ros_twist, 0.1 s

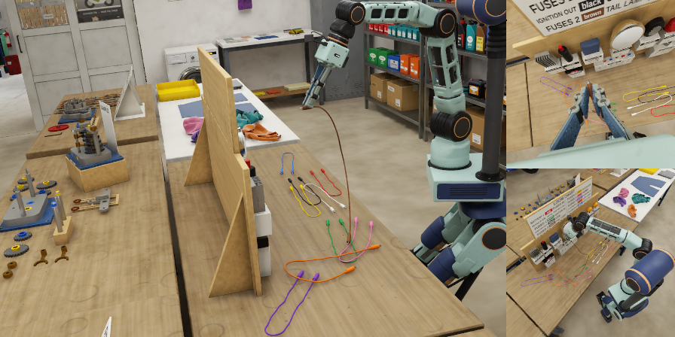R 479 319 473, 45 20 -87, 40 -92 0, 10. Base. Camera 286 1905 855, 22 -91 -34, -97 -20 -10

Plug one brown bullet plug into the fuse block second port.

twist: {linear: {x: 0.084, y: -0.049, z: -0.217}, angular: {x: 0.00, y: -0.03, z: 0.01}}
gripper: {position: 0.000}
cmd_vel: {linear: {x: 0.000, y: 0.000}, angular: {z: 0.00}}
